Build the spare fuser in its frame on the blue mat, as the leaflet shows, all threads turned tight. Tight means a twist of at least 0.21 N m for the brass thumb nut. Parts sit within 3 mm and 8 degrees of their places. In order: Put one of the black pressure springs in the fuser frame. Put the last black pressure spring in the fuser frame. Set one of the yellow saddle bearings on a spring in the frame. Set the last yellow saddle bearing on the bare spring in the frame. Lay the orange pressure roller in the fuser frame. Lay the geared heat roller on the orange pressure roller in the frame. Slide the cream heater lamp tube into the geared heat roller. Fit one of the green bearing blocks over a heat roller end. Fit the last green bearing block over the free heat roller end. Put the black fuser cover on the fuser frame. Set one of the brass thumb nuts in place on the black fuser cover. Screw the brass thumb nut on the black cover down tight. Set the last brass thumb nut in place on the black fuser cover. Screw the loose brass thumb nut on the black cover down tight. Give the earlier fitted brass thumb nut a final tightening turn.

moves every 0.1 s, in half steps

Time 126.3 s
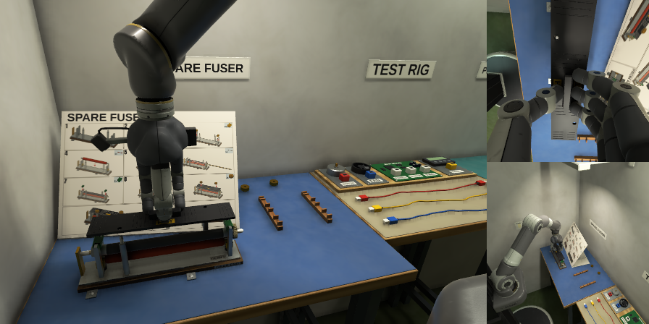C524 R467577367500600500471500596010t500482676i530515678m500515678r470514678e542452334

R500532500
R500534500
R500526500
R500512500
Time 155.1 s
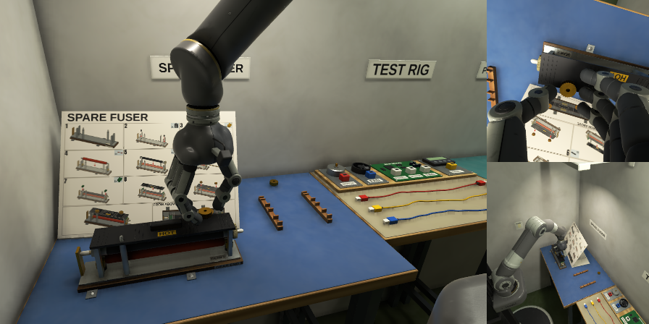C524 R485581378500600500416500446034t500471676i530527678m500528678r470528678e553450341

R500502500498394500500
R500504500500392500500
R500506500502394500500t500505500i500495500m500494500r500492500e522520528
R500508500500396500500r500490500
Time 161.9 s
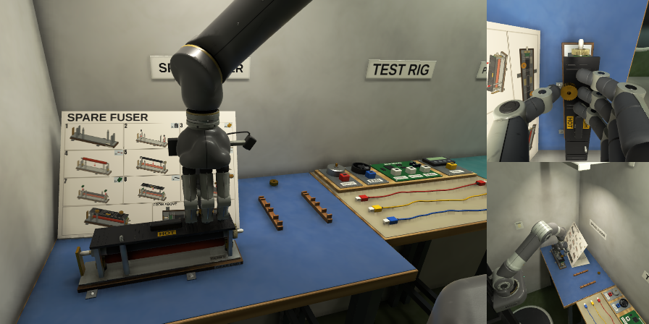C524 R485583378500600500523500403025t500477676i530520678m500525678r470520678e559455348

Rt500503499i500500499m500494499r500500499
R500500500500504500500t500505498i500499499m500493499r500499499
R500500500500536500500t500507498i500498499
R500498500500578500500i500498500m500493499r500498500
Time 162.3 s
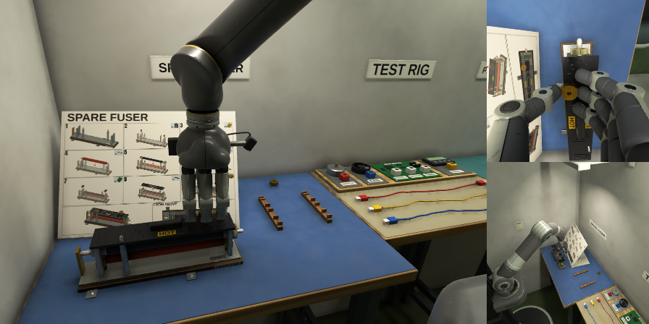C524 R485583378500600500512500401023t500478676i530519677m500525679r470519677e558455347

R500498500500598500500i500498500m500492498r500498500
R500500498500602500500
R500500498500604500500t500507498i500498500r500498500e484490484
R500500500500606500500m500492498
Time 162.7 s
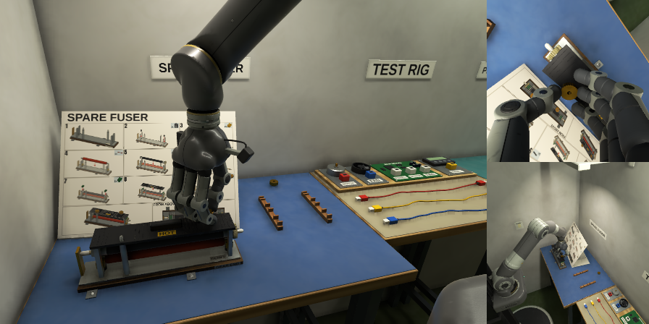C524 R485583378500600500439500421023t500478676i530517677m500524679r470518677e554452343

R500500500500608500500
R499500498500608500500
R498500500500608500500
R498500500500608500500
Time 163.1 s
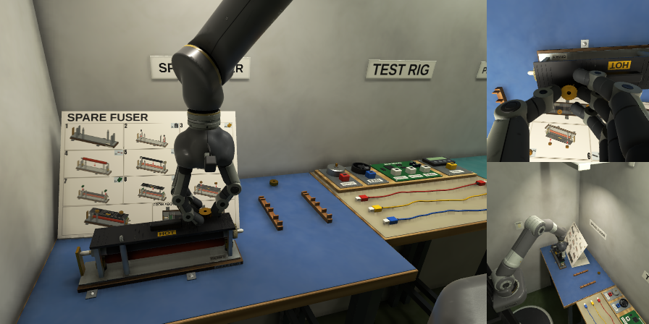C524 R485583377500600500400500492023t500478676i530516677m500524679r470517677e549450338

R498500500500608500500
R498500500502606500500
R496500499502606500500
R496500501500610500500
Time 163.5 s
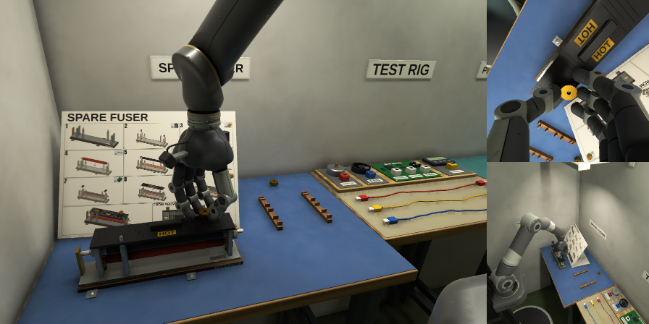C524 R485583377500600500427500568023t500478676i530516677m500524679r470517677e544448332

R498500501500612500500
R498500501500612500500
R498500501500614500500
R498500501500614500500
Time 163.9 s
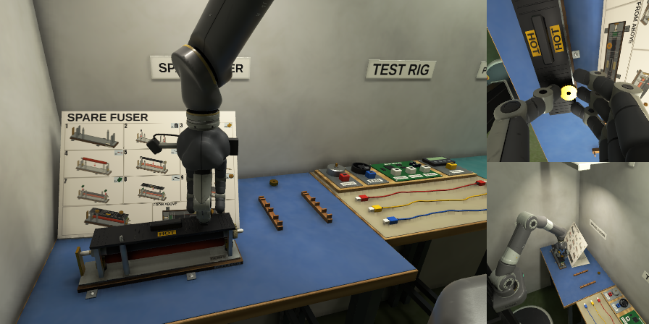C524 R485583377500600500505500600023t500477676i530516677m500523679r470517677e538448326

R497500503500612500500
R499500504500612500500
R500500502500614500500
R500500502500614500500
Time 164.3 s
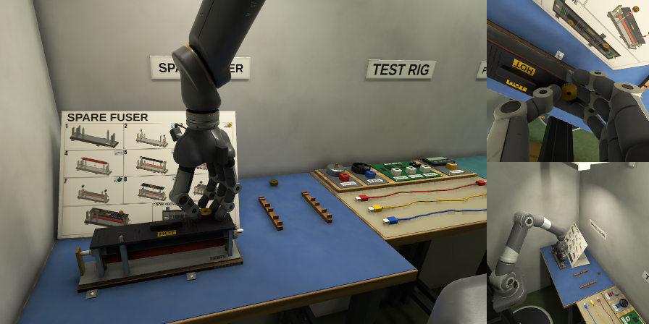C524 R484583377500600499580501560023t500478676i530516677m500524679r470517677e531448319

R499500504500612498500
R501500504500612498500i500499500m500491498r500499500
R501500502500614500500
R501500502500614500500
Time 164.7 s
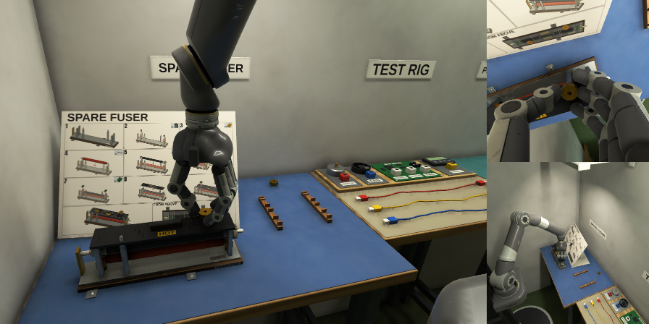C524 R484583377500600499599500488023t500478676i530516677m500524679r470516677e524451312

R501500502500604500500t500506498m500493498
R502500500502564499500t500502499m500498499
R500498500502514499500t500499500i500501500m500501500r500501500
R500496500500454500500t500498500i500503500m500502500r500503500
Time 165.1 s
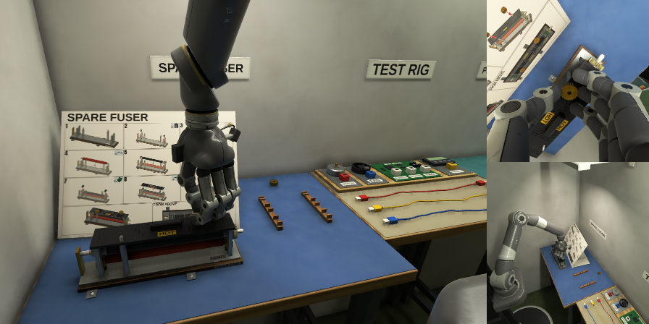C524 R484583378500600500575500434025t500478676i530515677m500525679r470516677e520453308

R502494500500408500500t500497500i500505500m500503500r500505500
R502492499500390500500t500495500i500505500m500504500r500505500
R500492498500386500500t500494500i500509501m500504499r500508501
R498496500500386500500m500500499r500507501
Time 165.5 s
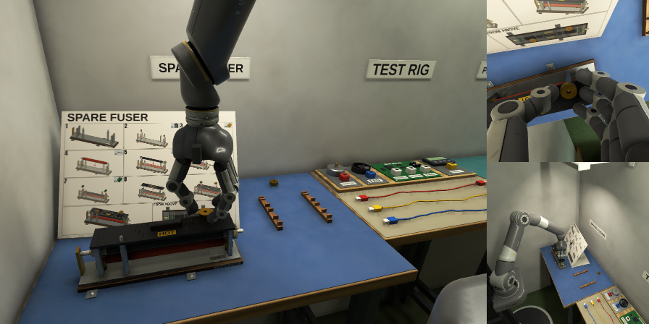C524 R484581377500600501600500507033t500473676i530521677m500529679r470522677e527449314

R500500498498388500500
R500500498498388500500i500503500
R502498500500388500500r500502500
R502498500500386502500
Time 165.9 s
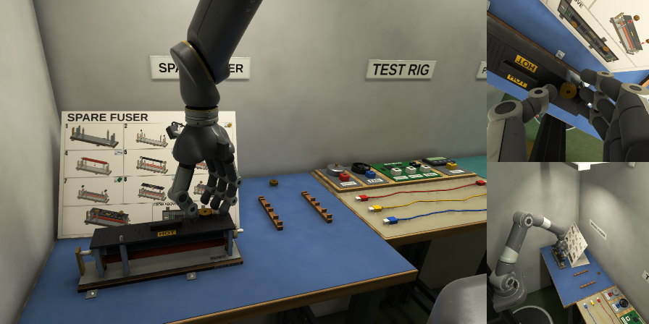C524 R485581377500600500559499581035t500470676i530527678m500529678r470527678e533447320

R500500498500386500500
R502500500500388500500m500499500
R502500500500388500500
R502500500500388500500
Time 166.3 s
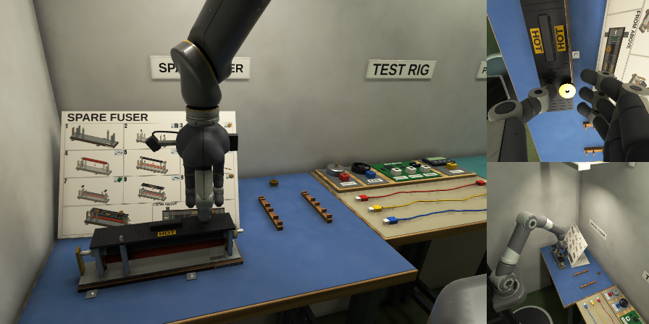C524 R485581377500600501476499597034t500470676i530527678m500528678r470528678e540447326

R502500499498388500500
R500500498498390500500
R500500502500392500500
R501500502500394500500
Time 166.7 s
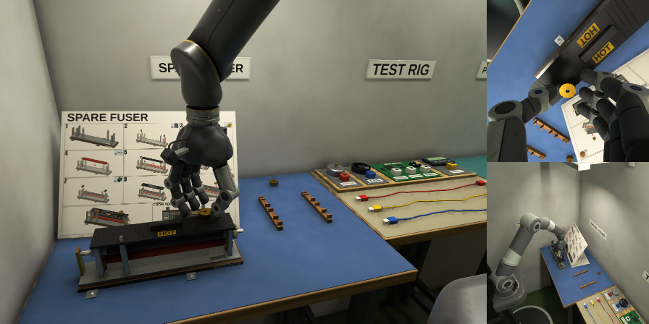C524 R485581377500600500411500545034t500470676i530527678m500528678r470528678e545448332

R502500500500394500500
R500500500500392500500
R500500500500392500500
R500500502500394500500
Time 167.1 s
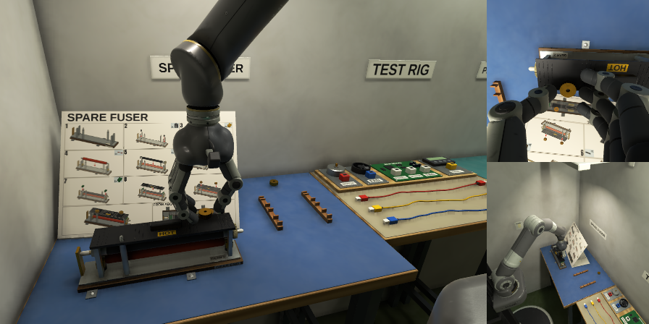C524 R485581377500600500403500474034t500470676i530527678m500528678r470528678e551449338

R500500502500394500500
R500502500500392500500
R500504500500392500500
R500506500500394500500t500506500i500492500m500494500r500492500
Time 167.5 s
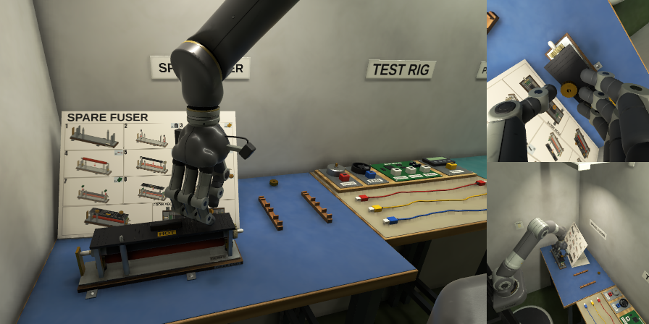C524 R485581378500600500463500407034t500470676i530527678m500528678r470528678e556452344

R500508500500396500500i500490500r500490500
R498506500500414500500t500506500i500495500m500494500r500495500
R500504500500454500500t500506500i500496500m500499499r500495500
Rt500502499i500499500m500497499r500499500
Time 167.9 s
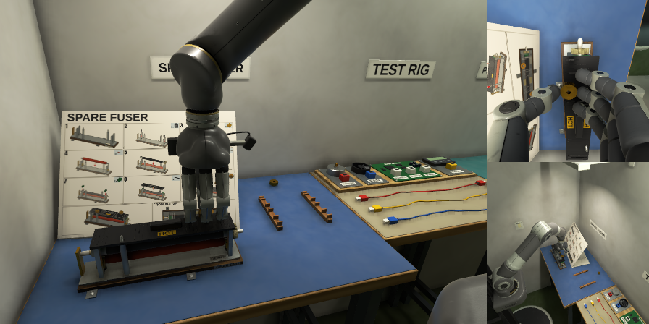C524 R485583378500600500523500403025t500476676i530520678m500524679r470520678e559455348

Rt500504498i500498499m500495498
Rt500506497i500498499m500493498r500498499
R500500500500518500500i500498499
R500500500500558500500t500507498i500498499m500492498r500497499
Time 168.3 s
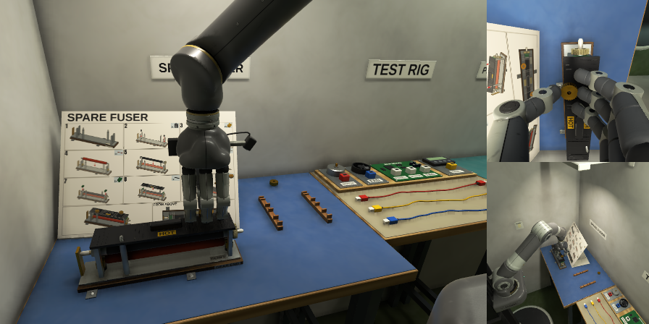C524 R485583378500600500518500402024t500478675i530517677m500525678r470518677e558455347

R502500500500590500500t500506498
R502500500500602500500i500499500
R500500498500602500500
R500500498500604500500
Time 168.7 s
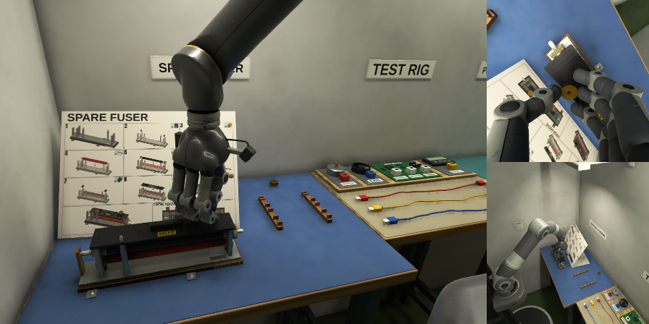C524 R485583378500600500447500415023t500478675i530516677m500525678r470516677e554452343

R500500498500606500500
R500500498500608500500
R499500498500608500500
R499500498500608500500
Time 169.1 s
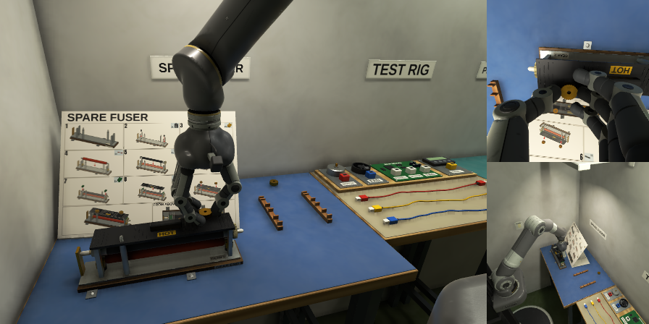C524 R485583378500600500404500472023t500477675i530516677m500524678r470516677e549450337

R498500500500608500500e481494479
R498498500500610500500
R498498500500610500500
R496500499500612500500
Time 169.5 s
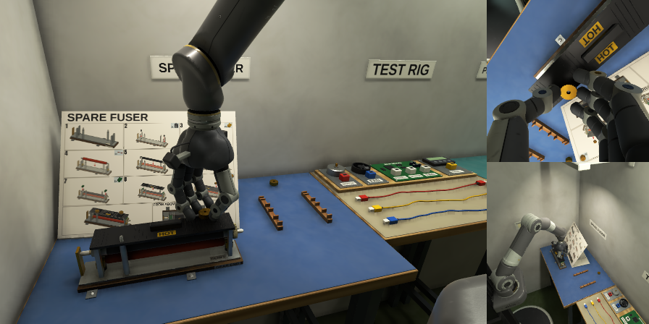C524 R485583377500600500421500561023t500477675i530516677m500524678r470516677e544448332

R496500499500614500500
R498500501500614500500
R498500501500612500500
R498500501500612500500
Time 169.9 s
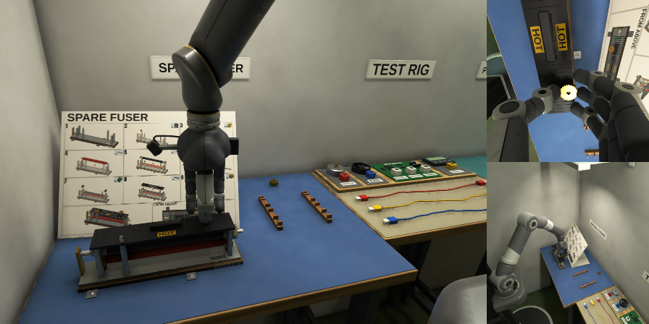C524 R485583377500600500486500599023t500477675i530516677m500524678r470516677e538448326

R498500501500612500500
R498500501500614500500
R500500502500614500500
R501500502500612498500
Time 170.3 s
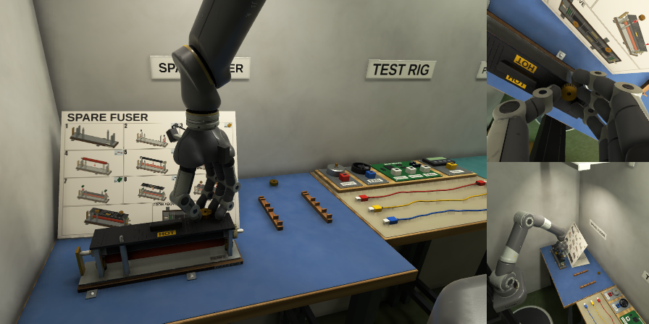C524 R484583377500600500574501567023t500478675i530516677m500523678r470516677e532449320

R500500500500612498500
R500500500500614500500
R502500500500614500500
R500502500500612500500
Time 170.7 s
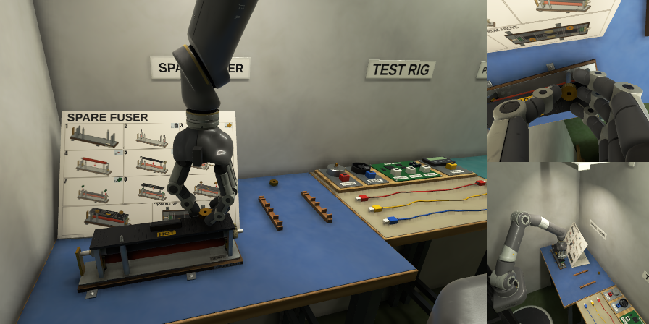C524 R484583377500600499599500486023t500478675i530516677m500524679r470516677e525451313

R500502502500612498500
R500500500500584500500
R500500500500536500500
hold
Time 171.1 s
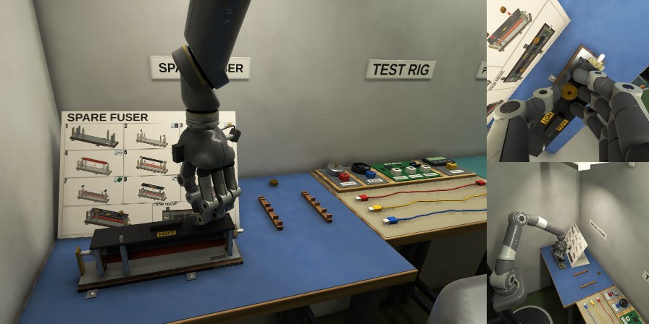C524 R484583378500600500574500433023t500478675i530516677m500524679r470516677e520453308

hold
Rt500505499
Rt500502499m500496499
R500498500t500499500m500501500
R500496500t500498500i500502500m500502500r500502500
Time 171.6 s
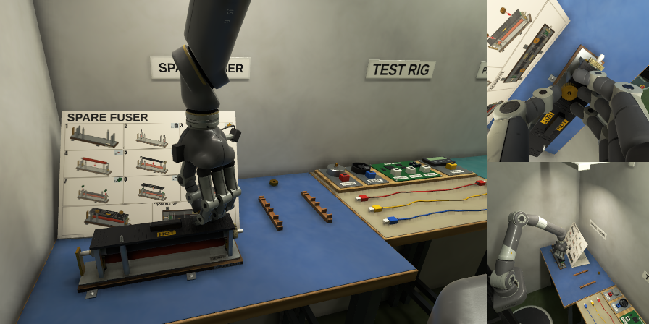C524 R484583378500600500574500433024t500478675i530516677m500525679r470516677e520453308

R502494500t500497500i500504500m500503500r500504500
R506484501t500496500i500505500m500504500r500505500
R513476507500498500500i500506501m500502500r500506501
R534480519500492500500t500493500i500510501m500504499r500510501
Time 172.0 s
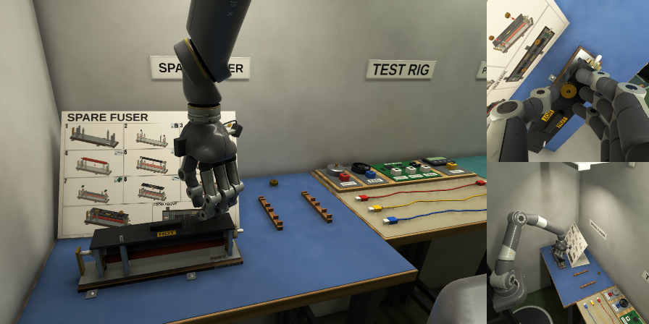C524 R486579378500600500575500433031t500474675i530521677m500529679r470521677e521451307

R560490533500488500500m500502499r500509501
R583496548500484500500m500501499
R597498557500480500500i500503500
R602502563500474500500
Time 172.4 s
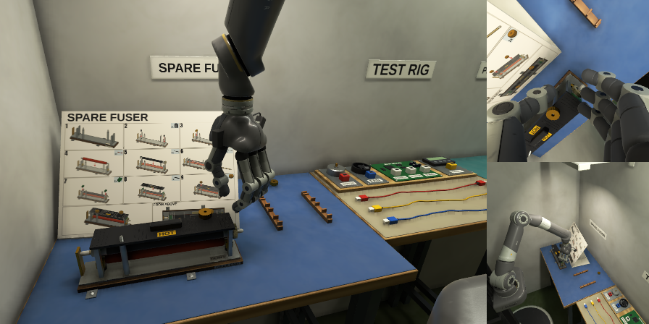C524 R503578388500600500582500443038t500469675i530529678m500530678r470529678e529448315

R598504568500466500500r500501500
R581508574500450500500
R556514580500434500500
R535518583502422499500
